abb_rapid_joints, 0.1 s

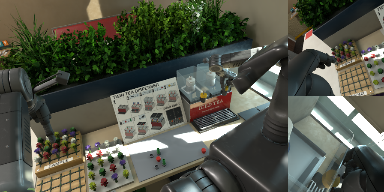R joints 112 53 -125 92 74 -98 132, 471 -440 1016, 0 -2 -100, -11 -99 2, 15, tips 7 26 124, 21 67 126, 7 45 69, -10 41 62, -22 41 56. L joints 10 114 21 94 111 -80 12, 377 463 1314, 0 0 -100, -100 0 0, 96, tips 15 12 123, 21 -106 124, 4 -106 125, -13 -107 122, -28 -104 102. Torso joints 345. Base. Camera -143 393 1670, 74 -36 -56, -51 -85 -13
T_ROB_R: MoveAbsJ [112.3,52.8,-124.5,91.7,74.3,-98.3,131.6], vmax, fine, tool0;
T_ROB_R: g_MoveTo 14.7;
T_ROB_R: Set_thumb [7.2,25.9,124.4];
T_ROB_R: Set_index [21.2,66.5,125.7];
T_ROB_R: Set_middle [6.5,44.6,69.3];
T_ROB_R: Set_ring [-9.8,41.1,62.4];
T_ROB_R: Set_little [-21.9,40.8,55.8];
T_ROB_L: MoveAbsJ [10.1,113.9,20.6,93.5,110.8,-80.2,11.6], vmax, fine, tool0;
T_ROB_L: g_MoveTo 96.0;
T_ROB_L: Set_thumb [15.0,12.0,123.1];
T_ROB_L: Set_index [21.1,-105.6,124.2];
T_ROB_L: Set_middle [4.0,-106.2,125.3];
T_ROB_L: Set_ring [-12.6,-106.9,121.5];
T_ROB_L: Set_little [-28.1,-104.4,102.2];
Set_torso [344.7];
Set_base [0.0,0.0,0.0];

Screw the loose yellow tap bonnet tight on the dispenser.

T_ROB_R: MoveAbsJ [112.2,52.6,-124.4,91.4,74.4,-98.1,131.5], vmax, fine, tool0;
T_ROB_R: g_MoveTo 0.8;
T_ROB_R: Set_thumb [21.2,45.0,118.4];
T_ROB_R: Set_index [18.3,49.1,119.7];
T_ROB_R: Set_middle [6.5,44.6,68.5];
T_ROB_R: Set_ring [-9.8,41.1,61.7];
T_ROB_R: Set_little [-21.8,40.8,55.8];
T_ROB_L: MoveAbsJ [9.9,113.9,20.6,93.5,110.8,-80.1,11.6], vmax, fine, tool0;
Set_base [-0.1,0.0,0.0];
